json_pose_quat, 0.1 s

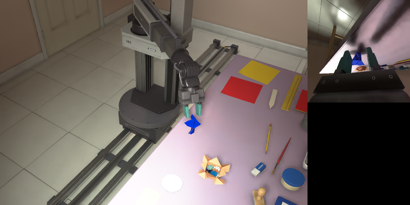R 478 535 769, 29 31 -91, -74 68 0, 40. Base. Camera 1357 906 1615, -64 -41 -64, -55 84 1
{"arm": {"position": [0.478, 0.535, 0.769], "rotation": [0.199, -0.394, 0.893, 0.086], "gripper": 0.040}, "base": [0.000, 0.000, 0.000]}

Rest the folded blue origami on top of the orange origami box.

{"arm": {"position": [0.482, 0.541, 0.770], "rotation": [0.203, -0.393, 0.893, 0.090], "gripper": 0.006}}
